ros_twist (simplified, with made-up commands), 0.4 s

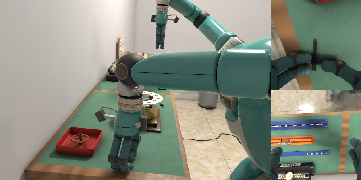R 416 -338 212, 0 0 -100, 0 100 0, 126, tips 0 -75 146, 12 74 147, -12 74 147. L 490 377 1, 1 3 -100, -29 -96 -3, 15, tips 0 17 127, 12 -15 129, -12 -15 129. Base. Camera 445 903 355, 6 -95 -30, -100 -8 5

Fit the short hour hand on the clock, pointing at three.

right_twist: {linear: {x: 0.000, y: 0.000, z: 0.000}, angular: {x: 0.00, y: 0.00, z: 0.00}}
right_gripper: {position: 0.126}
right_thumb: {thumb_x: 0.000, thumb_y: 0.000, thumb_z: 0.000}
right_index: {index_x: 0.000, index_y: 0.000, index_z: 0.000}
right_middle: {middle_x: 0.000, middle_y: 0.000, middle_z: 0.000}
left_twist: {linear: {x: 0.000, y: 0.001, z: -0.011}, angular: {x: 0.00, y: 0.00, z: 0.00}}
left_gripper: {position: 0.020}
left_thumb: {thumb_x: 0.000, thumb_y: 0.004, thumb_z: 0.006}
left_index: {index_x: 0.000, index_y: -0.008, index_z: 0.006}
left_middle: {middle_x: 0.000, middle_y: -0.008, middle_z: 0.006}
cmd_vel: {linear: {x: 0.000, y: 0.000}, angular: {z: 0.000}}
